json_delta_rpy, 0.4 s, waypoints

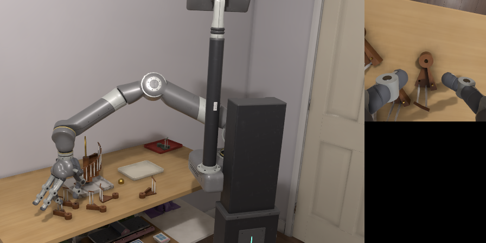R 154 684 98, 0 0 -100, -54 84 0, 48, tips 0 -37 175, 30 124 157, 0 34 178, -30 122 159. Base. Camera -1366 643 873, 92 -26 -29, -26 -96 4

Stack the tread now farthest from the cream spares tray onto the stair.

{"arm": {"position": {"x": -0.2, "y": 1.9, "z": -59.2}, "rotation": {"roll": 0.2, "pitch": 0.3, "yaw": -0.6}, "grip": 0.24, "thumb": {"thumb_x": 0.0, "thumb_y": 5.1, "thumb_z": 0.0}, "index": {"index_x": 0.0, "index_y": -0.1, "index_z": 0.1}, "middle": {"middle_x": 0.0, "middle_y": -6.4, "middle_z": 0.0}, "ring": {"ring_x": 0.0, "ring_y": 3.2, "ring_z": -2.4}}, "base": {"forward": 0.0, "left": 0.1, "turn_left": 0.0}}
